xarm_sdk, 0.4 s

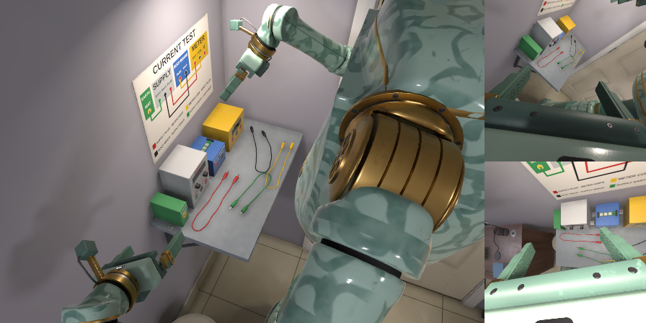R 405 -222 438, 52 30 -80, 20 -95 -23, 110. L 372 238 367, 16 -88 -45, -83 -36 42, 110. Base. Camera 67 514 993, 26 -64 -72, -93 -38 0
right.set_servo_cartesian([404.8, -222.4, 437.7, -164.3, -33.6, 2.9])
right.set_gripper_position(850)
left.set_servo_cartesian([371.6, 238.1, 367.3, 137.1, -51.9, -30.2])
left.set_gripper_position(850)
base.move(0.0, 0.0, 0.0)

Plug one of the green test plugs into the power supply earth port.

right.set_servo_cartesian([392.3, -266.9, 424.6, -177.1, -30.0, 0.6])
left.set_servo_cartesian([371.7, 238.2, 367.3, 137.1, -51.9, -30.2])
base.move(0.3, 0.1, 0.0)
